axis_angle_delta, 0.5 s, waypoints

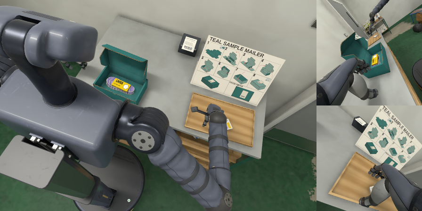R 392 -453 914, -1 0 -100, 100 -9 -1, 77, tips 15 1 124, 21 93 125, 4 93 125, -13 93 122, -28 94 107. L 398 270 960, 7 -27 -96, -23 93 -28, 60, tips 15 -9 125, 21 -84 125, 4 -84 125, -13 -85 121, -28 -87 109. Base. Camera -129 -268 1856, 46 7 -88, 32 -94 10

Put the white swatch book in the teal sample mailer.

right position: 2.1 -9.1 -1.8; rotation: -0.01 -0.01 1.00 32.4; gripper: 7.7; thumb: 0.0 0.0 0.0; index: 0.0 0.0 0.0; middle: 0.0 0.0 0.0; ring: 0.0 -0.1 0.0; little: 0.0 0.0 0.0
left position: 0.0 0.0 0.0; gripper: 6.0; thumb: 0.0 -0.1 0.0; index: 0.0 0.0 0.0; middle: 0.0 0.0 0.0; ring: 0.0 0.0 0.0; little: 0.0 0.0 0.0
base: 0.0 0.0 0.0
